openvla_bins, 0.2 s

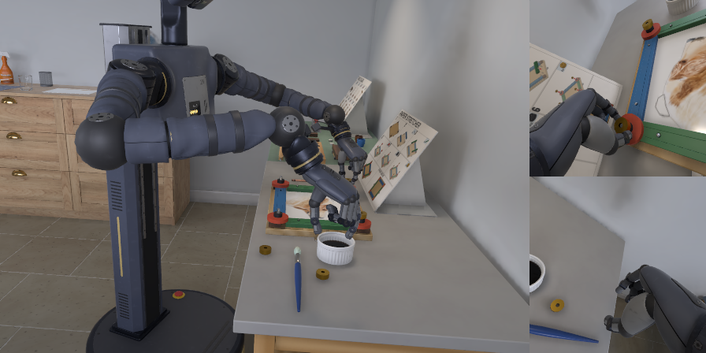R 133 103 827, -4 95 30, 97 12 -22, 28, tips 15 17 124, 15 76 126, 7 43 74, -10 40 66, -21 39 60. L 279 10 1423, -3 95 31, -60 -27 76, 11, tips 22 -29 124, 15 -64 125, 7 -44 63, -10 -41 57, -22 -41 52. Base. Camera 501, 4 -95 -31

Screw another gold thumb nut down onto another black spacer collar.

128 128 128 128 128 128 73 128 128 128 128 128 128 128 128 128 128 128 128 128 128 128 128 128 128 126 160 139 0 127 128 128 128 128 128 128 127 128 128 127 127 128 127 127 128 128 128
